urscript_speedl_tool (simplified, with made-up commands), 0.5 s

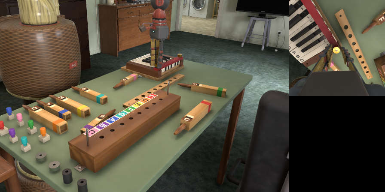R 72 381 1136, 0 100 0, 43 -1 -90, 33. Base. Camera 468, 1 44 90, 100 -3 0

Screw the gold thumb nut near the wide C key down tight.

speedl(in_tool([0.003, 0.000, 0.002, 0.00, 0.00, -2.11]), a=5)
rq_move(191)
set_base([0.000, 0.000, 0.000])
